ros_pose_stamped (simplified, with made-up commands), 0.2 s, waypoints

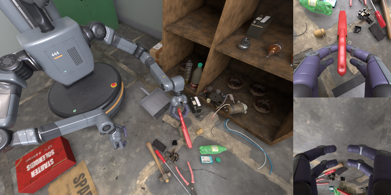R 525 -34 109, 11 13 -99, -75 67 0, 26, tips 22 -23 156, 22 23 156, -22 23 156, -22 -23 156. L 685 375 136, 37 -19 -91, -48 -88 -1, 15, tips 23 17 175, 22 -17 175, -22 -35 175, -22 34 175. Camera 932 -77 1019, -49 36 -80, 67 73 -9
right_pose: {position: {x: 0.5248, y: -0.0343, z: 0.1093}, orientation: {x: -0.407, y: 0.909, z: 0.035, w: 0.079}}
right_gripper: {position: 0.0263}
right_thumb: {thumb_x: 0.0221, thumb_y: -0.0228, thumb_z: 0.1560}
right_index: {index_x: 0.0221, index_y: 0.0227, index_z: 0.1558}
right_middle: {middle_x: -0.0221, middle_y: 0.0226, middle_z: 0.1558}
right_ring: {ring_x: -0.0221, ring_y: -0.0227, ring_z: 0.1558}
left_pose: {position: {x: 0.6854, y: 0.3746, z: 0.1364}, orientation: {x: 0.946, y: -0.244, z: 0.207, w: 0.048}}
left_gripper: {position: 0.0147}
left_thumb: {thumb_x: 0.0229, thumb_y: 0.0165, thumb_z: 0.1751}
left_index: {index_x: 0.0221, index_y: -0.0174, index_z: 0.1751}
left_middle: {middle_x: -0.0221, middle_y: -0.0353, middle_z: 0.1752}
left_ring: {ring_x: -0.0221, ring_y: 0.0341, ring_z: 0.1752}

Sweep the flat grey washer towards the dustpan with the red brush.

right_pose: {position: {x: 0.5247, y: -0.0343, z: 0.1095}, orientation: {x: -0.407, y: 0.909, z: 0.035, w: 0.079}}
right_gripper: {position: 0.0266}
right_thumb: {thumb_x: 0.0221, thumb_y: -0.0227, thumb_z: 0.1559}
right_index: {index_x: 0.0221, index_y: 0.0222, index_z: 0.1557}
right_middle: {middle_x: -0.0221, middle_y: 0.0229, middle_z: 0.1559}
right_ring: {ring_x: -0.0221, ring_y: -0.0222, ring_z: 0.1557}
left_pose: {position: {x: 0.6847, y: 0.3751, z: 0.1361}, orientation: {x: 0.948, y: -0.243, z: 0.199, w: 0.050}}
left_gripper: {position: 0.0002}
left_thumb: {thumb_x: 0.0225, thumb_y: -0.0137, thumb_z: 0.1590}
left_index: {index_x: 0.0221, index_y: 0.0283, index_z: 0.1454}
left_middle: {middle_x: -0.0221, middle_y: -0.0362, middle_z: 0.1753}
left_ring: {ring_x: -0.0221, ring_y: 0.0349, ring_z: 0.1753}
